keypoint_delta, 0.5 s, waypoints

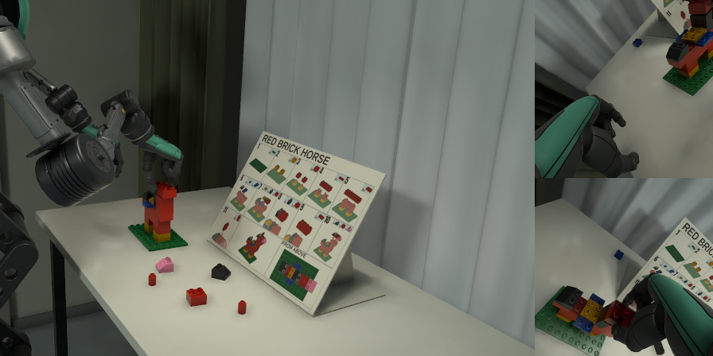R -219 397 1283, 0 100 1, 86 0 51, 14, tips 15 27 124, 15 67 125, 6 45 63, -10 43 56, -22 42 51. L -409 430 1481, 0 100 0, -95 0 -31, 28, tips 15 -17 124, 15 -77 125, 7 -44 74, -10 -40 66, -21 -39 60. Camera 537, 2 27 96, 100 -6 0

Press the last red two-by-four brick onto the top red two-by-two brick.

R500514500511500506487500492t501525492i504475491m500500500r500500500l501499500 L500500500505500501496500498t500500500i500499500m500500500r500500500l499499500
